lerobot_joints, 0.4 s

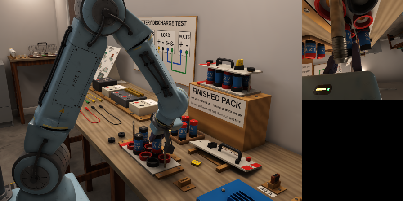R joints 28 18 21 130 27 54 -144, 422 45 79, 1 58 -82, -100 1 0, 30. Torso joints 449. Camera -21 -648 467, 51 81 -29, 85 -53 0
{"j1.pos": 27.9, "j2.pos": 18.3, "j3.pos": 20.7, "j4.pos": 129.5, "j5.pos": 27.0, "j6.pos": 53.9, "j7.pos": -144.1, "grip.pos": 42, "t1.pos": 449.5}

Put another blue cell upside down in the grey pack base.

{"j1.pos": 27.8, "j2.pos": 19.7, "j3.pos": 20.8, "j4.pos": 130.2, "j5.pos": 28.4, "j6.pos": 51.8, "j7.pos": -144.9, "grip.pos": 29, "t1.pos": 449.5}
